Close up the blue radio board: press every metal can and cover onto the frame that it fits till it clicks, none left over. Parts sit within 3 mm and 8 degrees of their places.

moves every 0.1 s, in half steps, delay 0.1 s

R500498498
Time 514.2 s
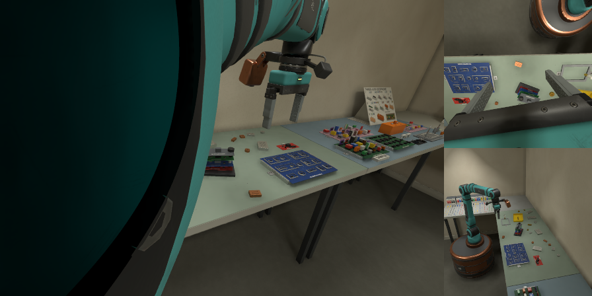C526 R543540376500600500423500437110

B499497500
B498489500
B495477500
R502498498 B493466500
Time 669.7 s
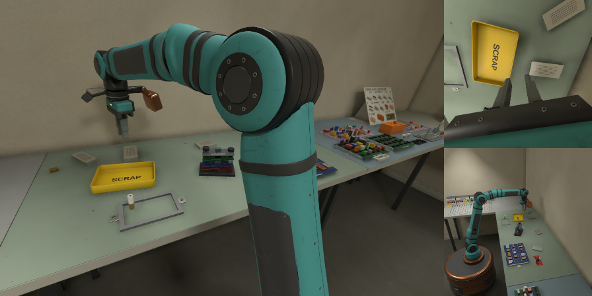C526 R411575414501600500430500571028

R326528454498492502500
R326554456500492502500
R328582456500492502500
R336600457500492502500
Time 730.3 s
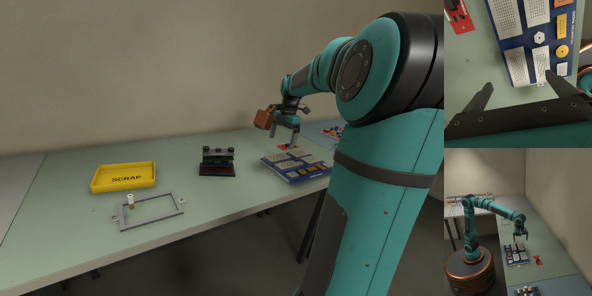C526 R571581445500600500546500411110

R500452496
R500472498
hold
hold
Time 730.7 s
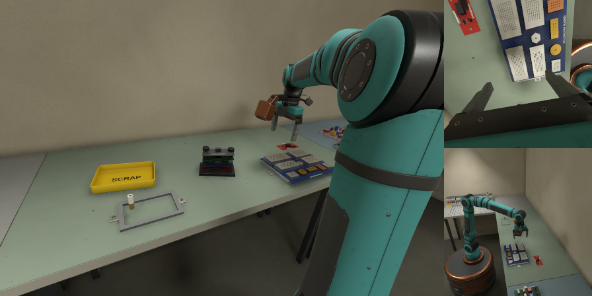C526 R571574445500600500546500411110

hold
hold
hold
hold
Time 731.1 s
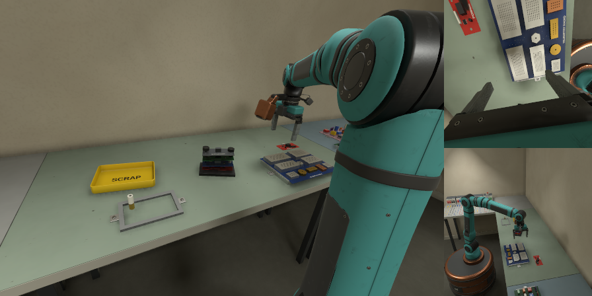C526 R571574445500600500546500411110

hold
hold
hold
hold
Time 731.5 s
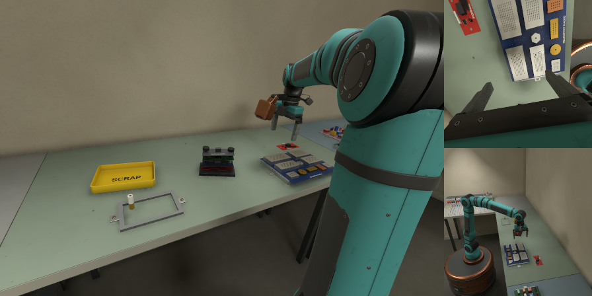C526 R571574445500600500546500411110

done
